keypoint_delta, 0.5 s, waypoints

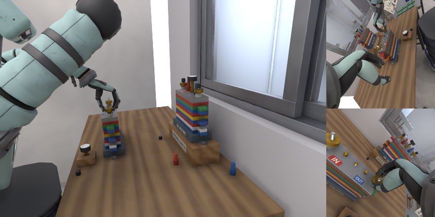R -211 195 697, 0 100 0, 97 -1 24, 21, tips 12 21 104, 20 54 105, 6 56 105. L -411 139 933, 0 100 0, -89 0 47, 34, tips 13 -16 104, 20 -62 105, 5 -63 105. Base. Camera 1180, -1 28 96, 100 5 0

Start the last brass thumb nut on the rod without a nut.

R502499499516501519485501482t502518495i499493498m499490495 L500500500496500502504500498t500500500i500500500m500500500 B500500500
